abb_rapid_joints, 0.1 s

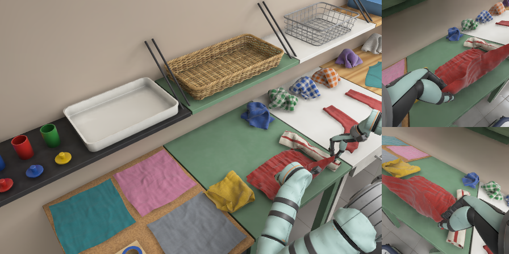R joints 40 63 -56 139 57 -80 112, 354 -121 113, -18 37 -91, 98 4 -17, 0, tips 11 35 105, 17 40 105, 2 41 106. L joints 21 47 -34 137 63 -95 97, 354 122 112, -18 -36 -91, -98 6 17, 0, tips 14 -33 105, 19 -40 105, 7 -40 107. Torso joints 238. Base. Camera -69 796 1028, 64 -42 -65, -58 -81 -4
T_ROB_R: MoveAbsJ [39.7,62.6,-56.5,138.6,57.2,-79.7,112.2], vmax, fine, tool0;
T_ROB_R: g_MoveTo 0.0;
T_ROB_R: Set_thumb [10.7,34.8,104.7];
T_ROB_R: Set_index [17.3,39.8,104.7];
T_ROB_R: Set_middle [2.2,40.5,106.0];
T_ROB_L: MoveAbsJ [21.0,47.2,-34.0,137.5,63.0,-95.5,97.3], vmax, fine, tool0;
T_ROB_L: g_MoveTo 0.0;
T_ROB_L: Set_thumb [14.0,-32.5,105.5];
T_ROB_L: Set_index [18.8,-40.3,105.0];
T_ROB_L: Set_middle [6.6,-40.2,106.5];
Set_torso [238.1];
Set_base [0.0,0.0,0.0];

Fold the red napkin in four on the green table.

T_ROB_R: Set_thumb [14.9,54.3,96.7];
T_ROB_R: Set_index [16.1,26.4,98.6];
T_ROB_R: Set_middle [4.5,33.0,102.0];
T_ROB_L: MoveAbsJ [21.1,47.2,-33.9,137.4,63.2,-95.6,97.4], vmax, fine, tool0;
T_ROB_L: Set_thumb [14.3,-54.5,96.7];
T_ROB_L: Set_index [15.9,-27.9,99.1];
T_ROB_L: Set_middle [4.6,-31.9,102.0];
Set_base [-0.1,0.0,0.0];
